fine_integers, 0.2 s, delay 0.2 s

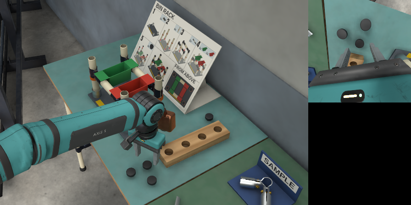R 452 -186 860, -1 0 -100, 18 98 0, 60. Camera -215 -468 1798, 68 26 -69, 35 -94 0
45182,-18613,85992,-2857,-31212,-63,5953

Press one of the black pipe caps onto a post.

45160,-18558,84525,-2721,-31228,-57,5896
